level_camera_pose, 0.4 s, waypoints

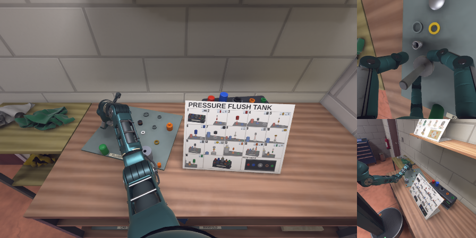R -356 575 575, -37 86 35, 63 51 -59, 38, tips 0 -24 151, 25 15 152, -25 14 152. Base. Camera 651, 0 70 71, 100 0 0
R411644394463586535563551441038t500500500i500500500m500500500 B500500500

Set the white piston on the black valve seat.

R445625397469586540554550432024i494497498m505496498
